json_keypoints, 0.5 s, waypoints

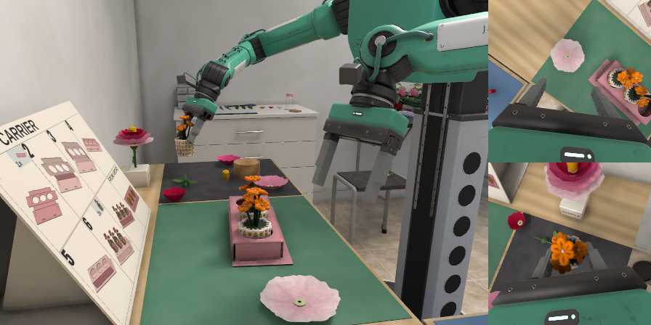R 618 -258 123, 51 17 -84, 32 -95 0, 56. L 496 380 161, 39 13 -91, 30 -95 0, 86. Base. Camera 816 843 346, -32 -91 -27, -94 33 0
{"right": {"points": [556.6, -277.9, 224.1, 605.8, -221.5, 122.8, 630.3, -293.8, 123.2]}, "left": {"points": [449.1, 365.0, 270.1, 511.6, 329.4, 160.4, 480.0, 430.6, 160.8]}, "base": [0.0, 0.0, 0.000]}

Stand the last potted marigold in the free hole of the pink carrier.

{"right": {"points": [523.0, -94.0, 227.1, 562.8, -32.1, 125.9, 596.4, -94.9, 125.7]}, "left": {"points": [449.5, 365.8, 269.5, 512.1, 330.2, 159.9, 480.5, 431.3, 160.2]}, "base": [-0.1, 0.0, 0.000]}
